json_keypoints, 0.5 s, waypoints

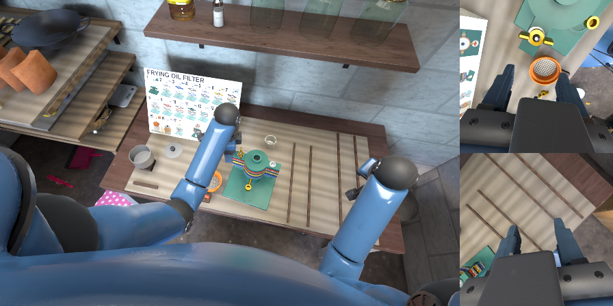R 438 -363 1110, 37 -29 -88, -62 -79 0, 50. L 503 97 1010, 3 -1 -100, -98 -22 -2, 62. Base. Camera 96 12 1734, 48 10 -87, 19 -98 0
{"right": {"points": [393.3, -328.4, 1215.9, 459.6, -335.7, 1110.1, 416.3, -390.9, 1110.1]}, "left": {"points": [500.1, 98.6, 1130.3, 463.4, 88.6, 1009.4, 543.3, 106.4, 1011.4]}, "base": [0.0, 0.0, 0.000]}

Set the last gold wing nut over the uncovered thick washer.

{"right": {"points": [393.0, -327.7, 1216.1, 459.4, -335.1, 1110.3, 416.1, -390.4, 1110.3]}, "left": {"points": [422.3, 243.7, 1025.5, 392.7, 216.8, 905.2, 453.8, 271.3, 905.9]}, "base": [0.1, 0.1, 0.000]}
